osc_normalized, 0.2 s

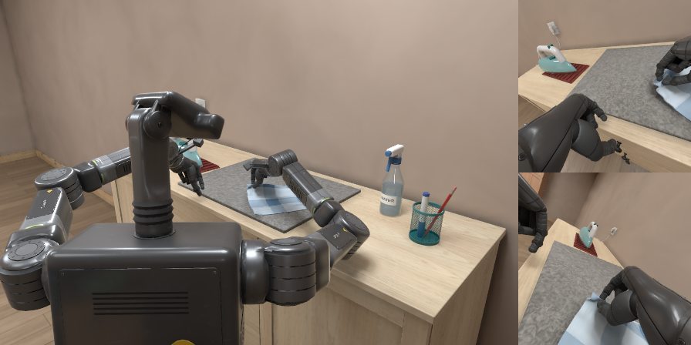R 743 -154 57, 35 25 -90, 87 27 41, 0, tips 16 41 122, 17 55 123, 6 45 63, -10 43 56, -22 42 51. L 692 29 64, -2 -34 -94, -100 3 2, 23, tips 15 -20 124, 15 -73 126, 6 -44 75, -10 -40 66, -21 -39 60. Camera -501 -185 566, 94 1 -35, 1 -100 -2

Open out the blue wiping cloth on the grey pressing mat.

[0.023, -0.012, -0.044, -0.064, 0.216, -0.015, 1.00, 0.000, 0.000, 0.000, 0.000, 0.000, 0.000, 0.000, 0.000, 0.000, 0.000, 0.000, 0.000, 0.000, 0.000, 0.000, 0.000, 0.000, 0.000, 0.000, 0.000, 0.000, 0.51, 0.000, 0.000, 0.000, 0.000, 0.000, 0.000, 0.000, 0.000, 0.000, 0.000, 0.000, 0.000, 0.000, 0.000, 0.000]
